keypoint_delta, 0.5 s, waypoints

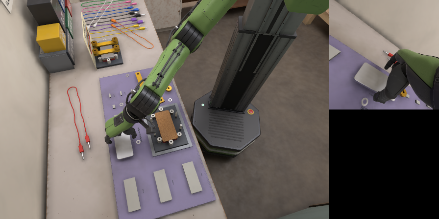R -153 680 278, -1 100 1, -97 -1 -25, 49, tips 15 3 124, 15 90 126, 7 43 74, -10 40 66. Base. Camera 728, 0 86 51, 100 -1 0

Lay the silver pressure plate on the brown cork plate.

R498518498508499501499500497t499500500i500500500m500500499r500500500 B500500500
